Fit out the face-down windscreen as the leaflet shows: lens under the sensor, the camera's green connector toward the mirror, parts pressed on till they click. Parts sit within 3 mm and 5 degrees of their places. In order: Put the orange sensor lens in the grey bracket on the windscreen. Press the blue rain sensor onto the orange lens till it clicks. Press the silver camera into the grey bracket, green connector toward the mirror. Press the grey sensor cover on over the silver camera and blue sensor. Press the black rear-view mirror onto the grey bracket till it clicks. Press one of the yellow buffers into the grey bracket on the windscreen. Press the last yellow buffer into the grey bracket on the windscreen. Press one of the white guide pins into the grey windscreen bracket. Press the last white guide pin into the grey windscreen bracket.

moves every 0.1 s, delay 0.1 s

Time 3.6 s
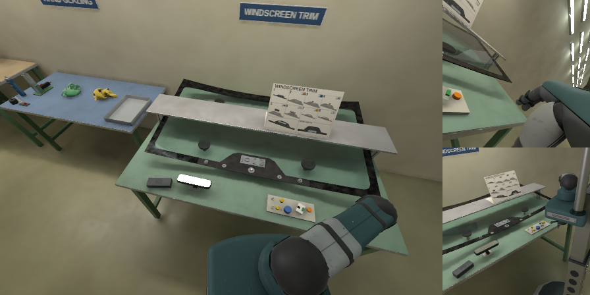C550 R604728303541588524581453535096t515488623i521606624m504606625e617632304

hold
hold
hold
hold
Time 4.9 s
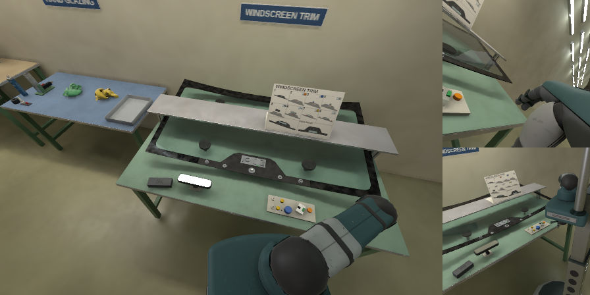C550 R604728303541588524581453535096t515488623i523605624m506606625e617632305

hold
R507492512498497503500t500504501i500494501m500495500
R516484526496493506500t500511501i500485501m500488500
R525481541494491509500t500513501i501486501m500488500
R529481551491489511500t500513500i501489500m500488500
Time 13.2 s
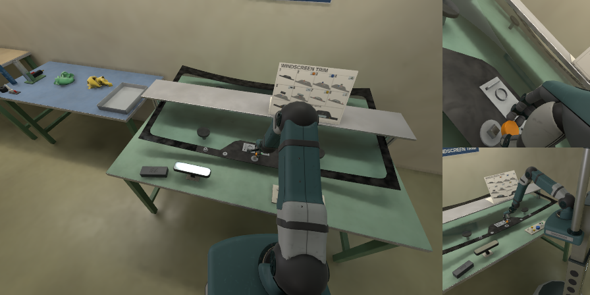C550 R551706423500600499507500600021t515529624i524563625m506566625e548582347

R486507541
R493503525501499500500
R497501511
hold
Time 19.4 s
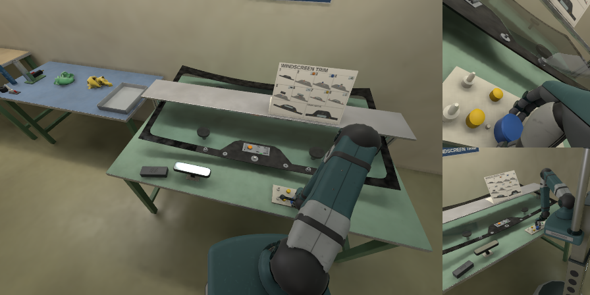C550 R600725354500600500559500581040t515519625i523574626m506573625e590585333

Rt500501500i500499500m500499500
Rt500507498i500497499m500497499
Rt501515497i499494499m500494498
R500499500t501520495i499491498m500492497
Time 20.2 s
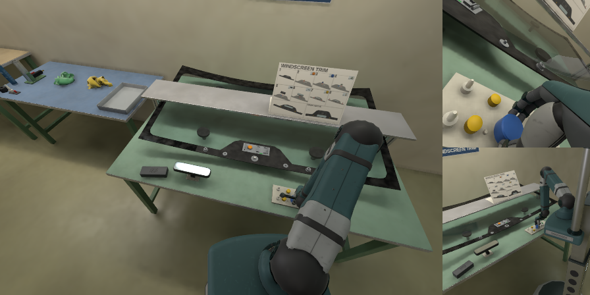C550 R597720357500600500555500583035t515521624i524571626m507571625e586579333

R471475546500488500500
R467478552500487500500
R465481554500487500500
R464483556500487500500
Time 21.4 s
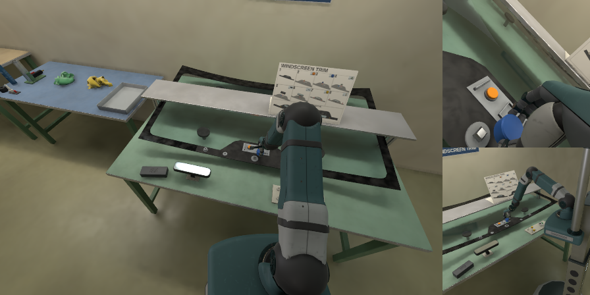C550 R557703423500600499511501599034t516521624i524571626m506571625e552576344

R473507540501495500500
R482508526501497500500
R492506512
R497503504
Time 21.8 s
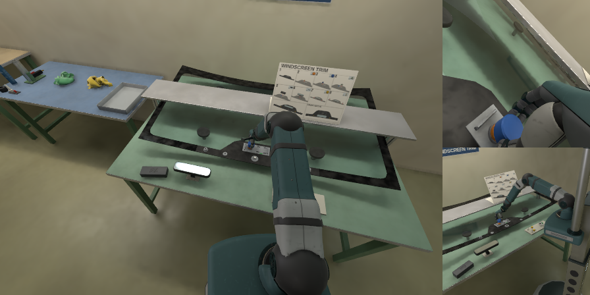C550 R547706438500600499505501600034t516521624i524571626m506571625e546588350

hold
hold
R501505500501501501500
R502509500502503502500
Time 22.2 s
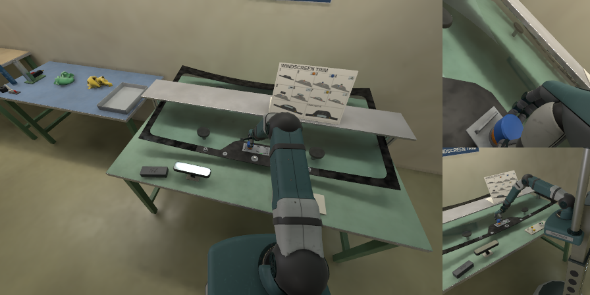C550 R546706439500600500505500600034t516521624i524571626m506571625e546589350

R501510500
R500507500
R500506500
R501506500
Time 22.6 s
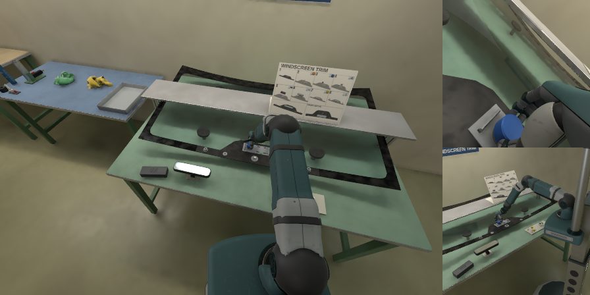C550 R547710439498600502508499600034t516521624i524571626m506571625e547591350

R501505500
R500504500
R500505500
R500505500
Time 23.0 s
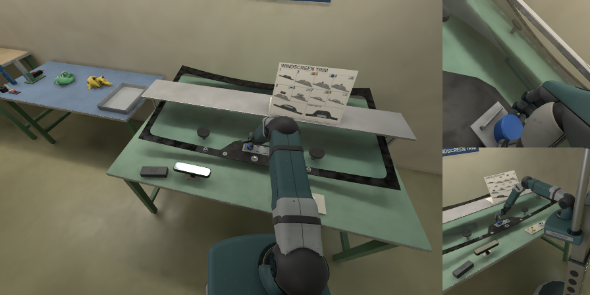C550 R547712439498600502508498600034t516521624i524571626m506571625e547594351

R500505500
R500506500
hold
R500504499
R500501499t501519496
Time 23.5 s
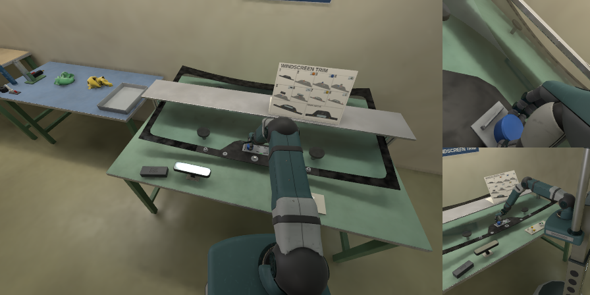C550 R547713439498600502508498600034t516520624i524570626m506570625e547594352

R500498499
hold
hold
Rt501514498i499492498m500494499
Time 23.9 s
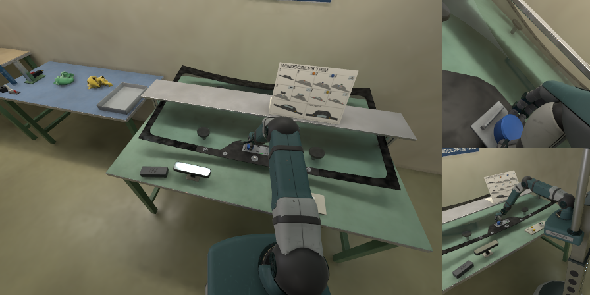C550 R547712439498600502508498600034t516521624i524570626m506570625e547594351

Rt500505499i500497499m500498499
R501492499t500499500i500501500m500501500
R503483496t500497500i500503500m500503500
R513475485500502500500t500495500i500504500m500504500
R524475471499503499500t500484500i499517499m500516500
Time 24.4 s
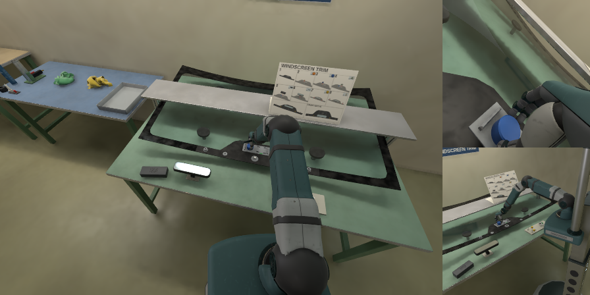C550 R548708437498600502508498600039t516519624i524573626m506573625e548587349

R534482461499505499500i500517500m500516500
R539491455499506499500m500512500
R543499451499507498500i500504500
R544503451499507498500
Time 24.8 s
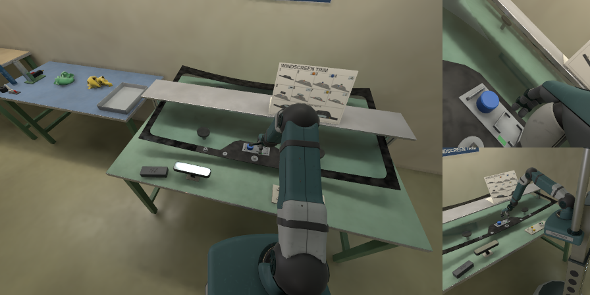C550 R562701420500600502516498599070t516504624i524590626m506589625e555574343

R544506451499507498500t499499500
R544509451499508498500
R544511450498509498500
R543511451498509498500
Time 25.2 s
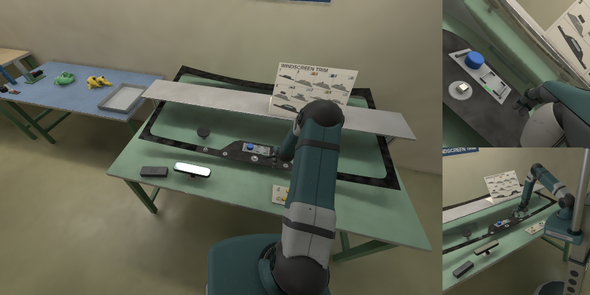C550 R580704400503600501527498596072t515503624i524591626m506590625e566570338

R544512451499510498500
R544513452499511498500
R544514452498511498500
R543514451498511498500
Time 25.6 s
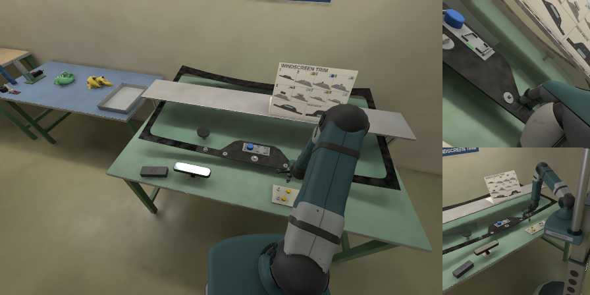C550 R596709382505600499539499592072t515503624i524591626m506590625e576571335

R543514452498512498500
R540513455499511499500
R532511464499509499500
R522507475499507499500
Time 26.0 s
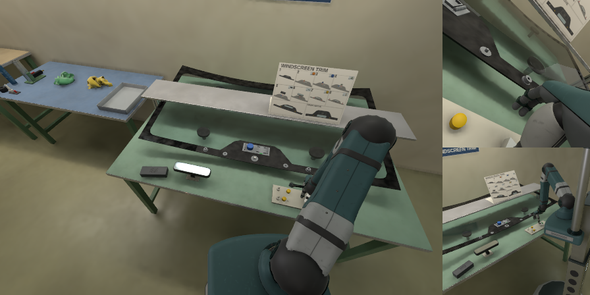C550 R613714362506600496554500584072t515503624i524591626m506590625e589575328

R512503487
R505501494
hold
hold
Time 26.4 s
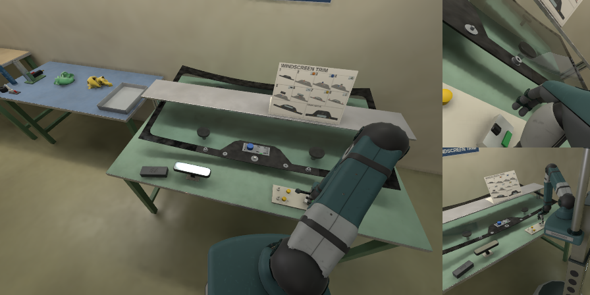C550 R619716355507600495559500581072t515503624i524591626m506590625e594576325

R501512500
R501522501
R501522501
R500514501
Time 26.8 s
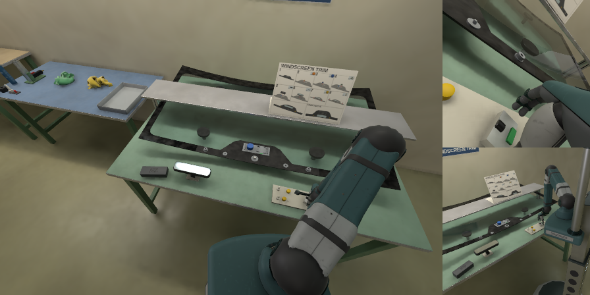C550 R619721356507600495559500581072t515503624i524591626m506590625e596581326

R499507500
hold
hold
hold
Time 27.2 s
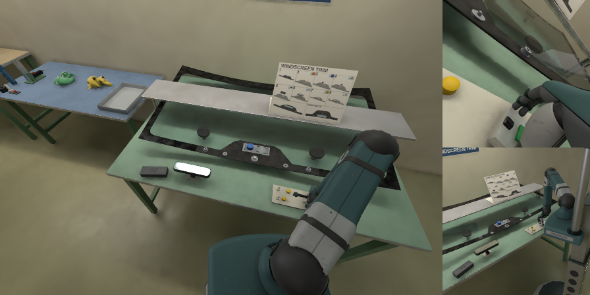C550 R619725356507600495559500581072t515503624i524591626m506590625e597585328

Rt500507500i500495500m500494500
Rt500513500i500489500m500488500
Ri500489500
Rt500503500i500500499m500499500
Rt501505500i500500499m500498499
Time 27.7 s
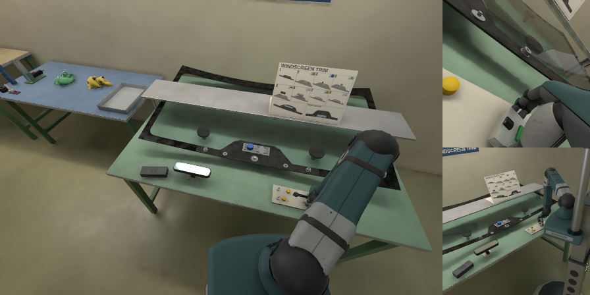C550 R619725356507600495559500581053t515512624i524581626m506581626e597584328

Rt501510499i499498500m500496499
hold
Rt500510499i500495500m500493499
Ri500494500
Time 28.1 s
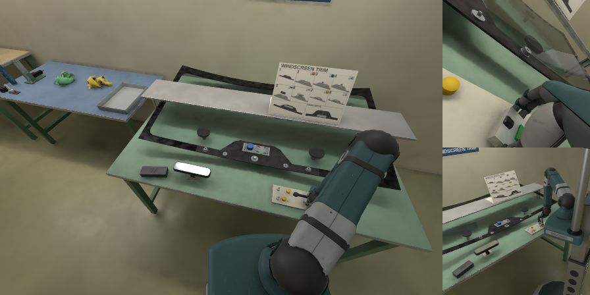C550 R619725356507600495559500581052t516514624i524582625m506581625e597584328

hold
Rt500510499
R500500500501502501500t500509499i500496499m500494499
R501500499503507504500t499507499i500497499m500495499
R502501499506513507500t499506500i500498500m500496500
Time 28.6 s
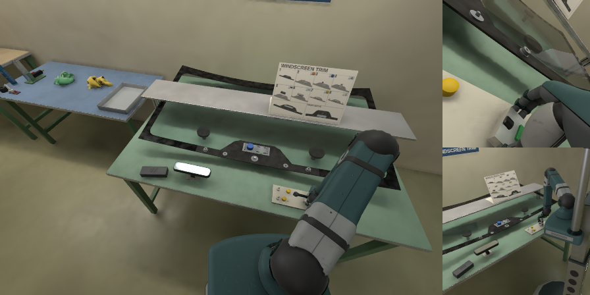C550 R619725356505600496561500579052t515514624i524581625m506581625e597584328

R502501498509519509500t500505500
R502501497511522510500i500499500m500497500
R502501497513522510500t501505500
R501501497514522509500t501504500
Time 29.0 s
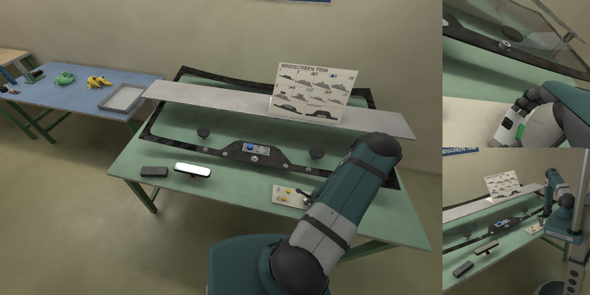C550 R619725356493599511580500559053t514513624i524581625m506581626e598585326

R500502496515522508500
R500502496516521507500
R500502496517520506500
R500502495519519505500
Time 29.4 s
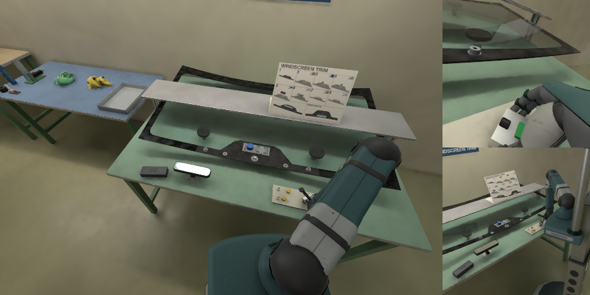C550 R619725355489591539596500528053t515513625i524581625m506581626e601591326

R499503496521518504500
R499503496522516503500
R499503497521514502500
R499503497518510501500
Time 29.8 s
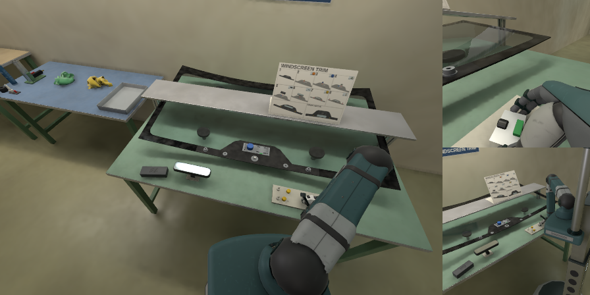C550 R619726355497574567600500504053t515513625i524581625m506581626e603602327

R499502498511506500500
hold
hold
Rt501503500m500498500
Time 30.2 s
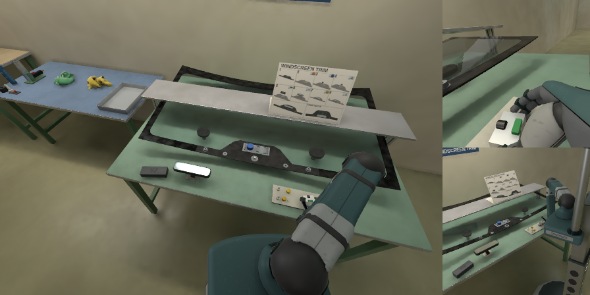C550 R619726354501567574600500499053t515513625i524581625m506581626e604606327

R500500500t500501500i500499500m500499500
Rt500499500i500501500m500501500
R500499500t500497500i500504500m500503500
Rt500495500i500506500m500505500
Rt500489500i500510500m500511500
hold
Rm500505499
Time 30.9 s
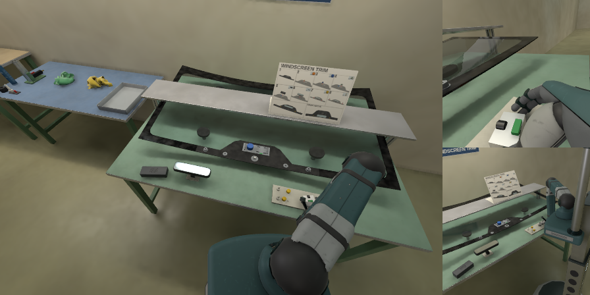C550 R619726354501567574600500499070t515504625i524590625m507590626e604606327

R500500500499499500500
R501500502492496500500
R501499503485492499500
R501497504479487498500
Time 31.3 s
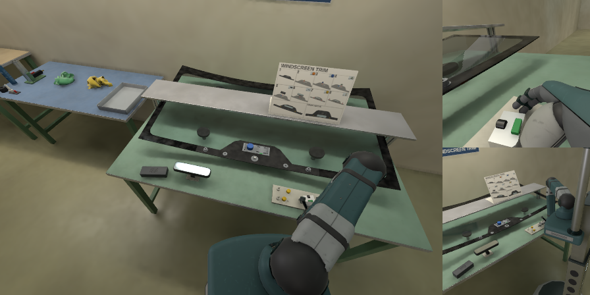C550 R619726355498573568600500503077t515500625i524592625m507592625e603602327

R501497504476482497500
R501497504475479495500
R501497504477477494500
R500497505479476493500
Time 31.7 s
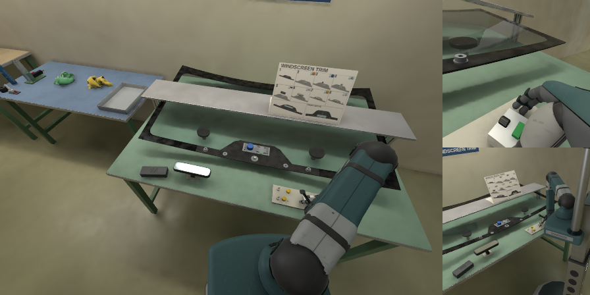C550 R619726355489592538595499530077t515500625i524592625m507592625e601590326

R499498504481475491500
R499499504483474490500
R499499504484473489500
R497500503486473487500
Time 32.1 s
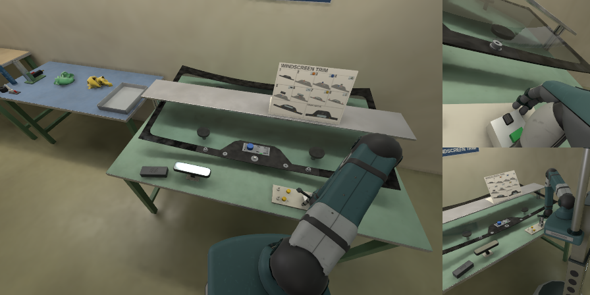C550 R619725356494600508578500563077t515500625i524592625m507592625e598585327

R497500503488473486500
R497500502489473485500
R496500502490474483500
R496501501492474482500
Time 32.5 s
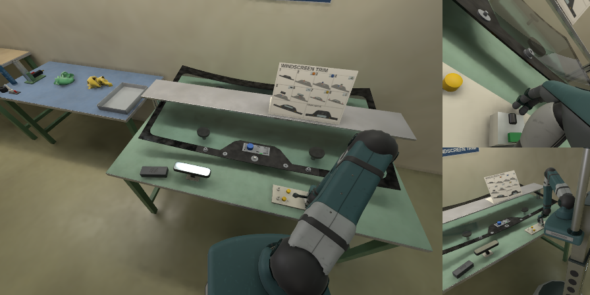C550 R619725356513599493551500586077t515500625i524592625m507592625e596585328

R496501500493475480500
R495502499495476478500
R495502499497478477500
R496502499498483479500
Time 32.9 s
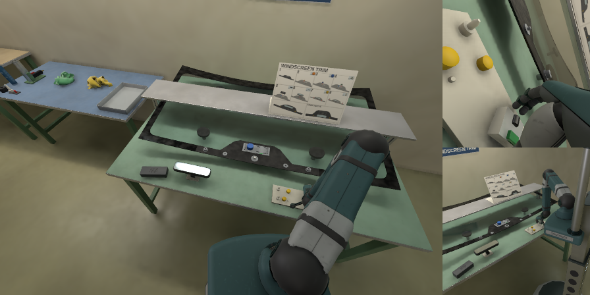C550 R619725356544589493516500599077t515500625i524592625m507592625e595588331

R497502498499487483500
R499502499500493490500
hold
hold
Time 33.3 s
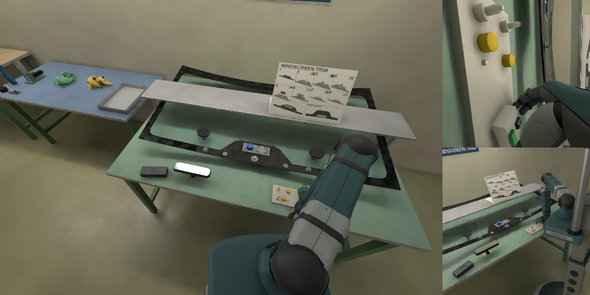C550 R618726356565576503496500600077t515500625i524592625m507592625e594595333

R500499500500500500500
Rt500505499i500493500m500494500
R500500500t500511499i500487500m500488500
Rt500511500i500487500m500488500
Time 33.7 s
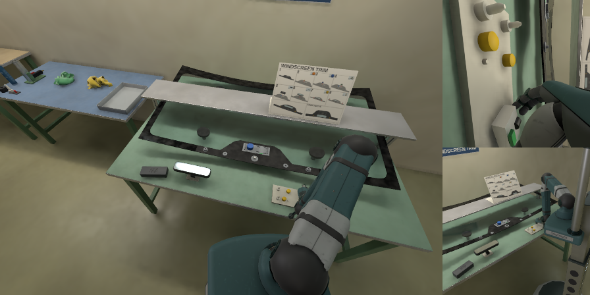C550 R618725356565576503496500600070t515503624i524588625m506589625e594595333

Rt500513500i500488500m500488500
Rt500512500i500489500m500488500
Rt500510500i500495500m500495500
Rt500502500m500495500
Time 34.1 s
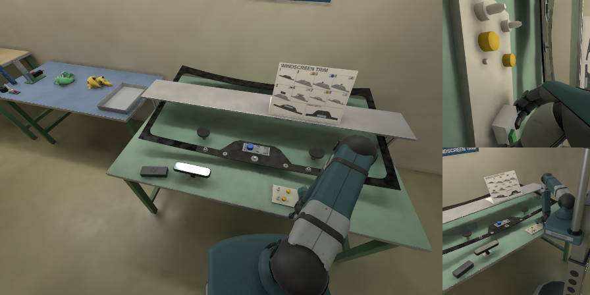C550 R618726356565576503496500600042t515517624i524574625m506575625e594595333

Rt500499500i500499500m500499500
Rt500502499i499496499m500497499
Rt501508499i499495499m500496499
Rt501509499
Rt501510498i500495499m500495499
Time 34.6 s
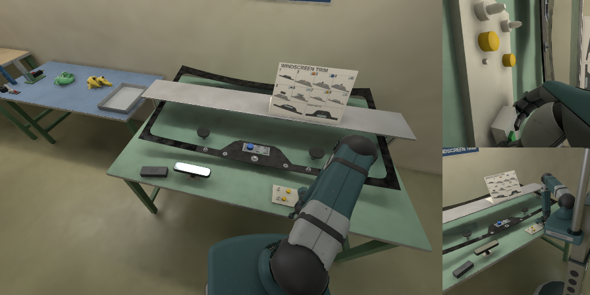C550 R618726356565576503496500600036t515520624i524571625m507571625e594595333

Ri500494500
hold
Ri499494499
R500500500500501501500t500508499i499495499
R501500500500505507500t500507499i499496499m500497499
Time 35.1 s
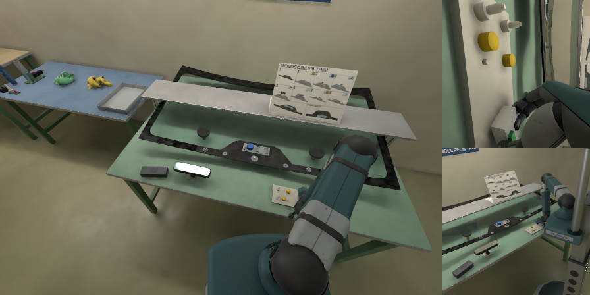C550 R618726356565576503496500600036t515520624i524570626m507571625e594595334

R502499501500510513500t500506500i500497500
R503499501501514518500t500505500m500498500
R504498501502517520500t501504500i500498500
R504499501503520520500
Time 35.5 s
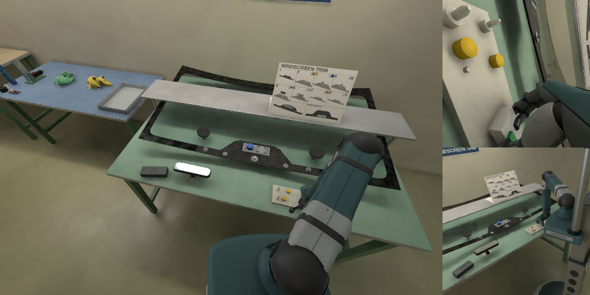C550 R619726356548587495512499599037t514519624i524570626m507571625e595590332

R504499501504521519500
R503499500506521517500m499498499
R503499499507522515500t501504499i500499499
R503499499508522515500
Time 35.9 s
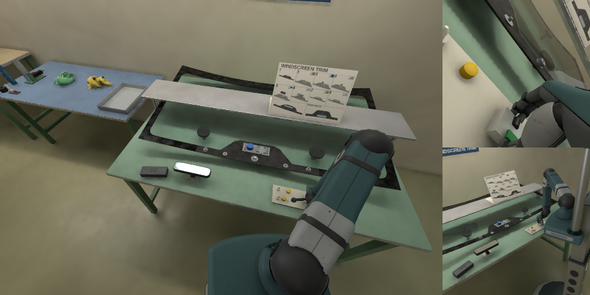C550 R619725356518598492545500589037t515519624i524570626m506571625e596585329

R503499499509523514500m500499500
R503499499510523512500t501503500
R503500498510522511500
R502500498510520510500
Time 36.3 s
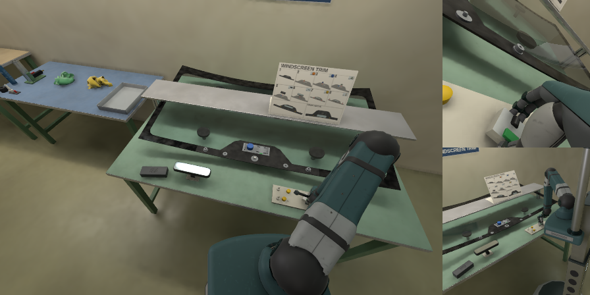C550 R619725356499600501570499572037t515519624i524571625m506571625e597585327

R502500498509517508500t500504500
R501500498506510504500
hold
hold
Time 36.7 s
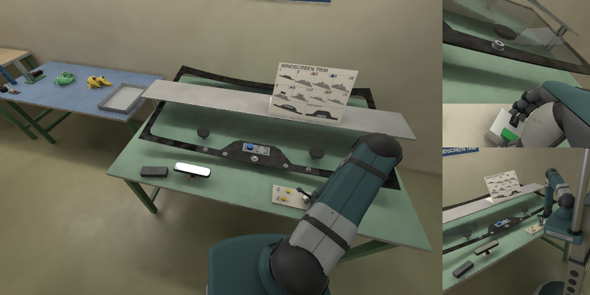C550 R619725356491599513583500556037t515519625i524571625m506571625e599586326

R500500500500500500500
hold
R499499500t500506499i499497500m500497500
R497494499t500514497i499493499m500493498
R493487500500499500500t501523494i499489497m500489496
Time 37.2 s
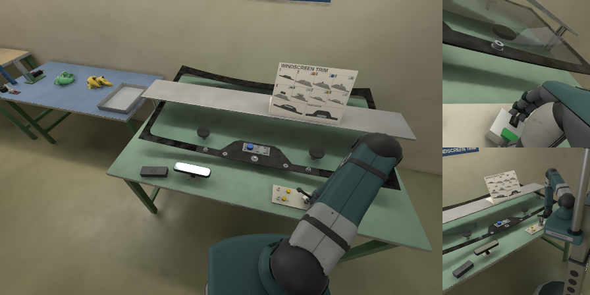C550 R619724355491599513583500556036t515520624i524570625m506571625e598585326

R480481509500494500500t502526493i499487497m500487496
R466478521499489499500t502527493i498486497m499486496
R460477534499485499500
R458479543499484499500
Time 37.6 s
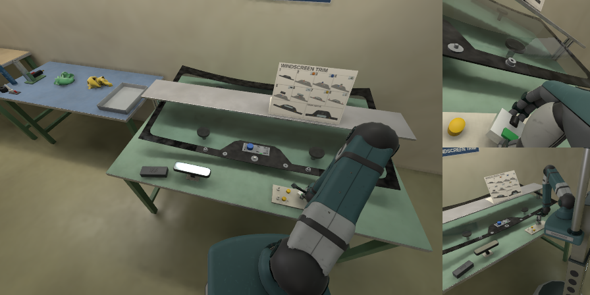C550 R607716363491599511574499567034t515520624i523569626m506570625e589576330

R459481549499484500500
R460483552499484499500
R460485554499485499500
R461486555500486499500
